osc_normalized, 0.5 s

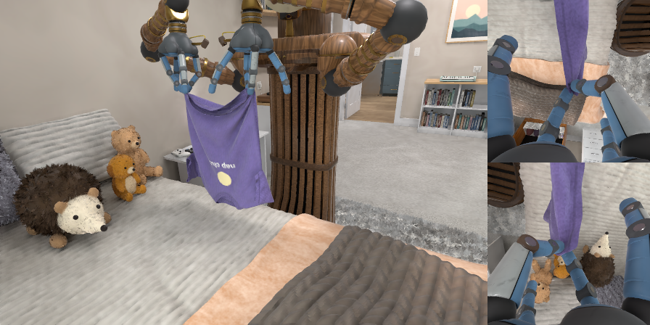R 599 -139 496, 14 0 -99, 81 -57 11, 0, tips 0 -24 177, 116 0 177, 0 -5 176, -115 0 177. L 574 145 497, 14 0 -99, -69 -71 -10, 0, tips 0 18 178, 116 0 177, 0 -1 178, -116 0 177. Base. Camera 1304 660 618, -74 -56 -37, -59 81 -7

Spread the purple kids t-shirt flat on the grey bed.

[0.035, -0.115, 0.150, -0.013, -0.013, 0.028, 1.00, 0.000, 0.000, 0.000, 0.000, 0.000, 0.000, 0.000, -0.010, 0.007, 0.000, 0.000, 0.000, -0.021, 0.048, 0.149, -0.014, 0.001, 0.014, 1.00, 0.000, 0.000, 0.000, 0.000, 0.000, 0.000, 0.000, 0.000, 0.000, 0.000, 0.000, 0.000, 0.000, 0.000, 0.000]
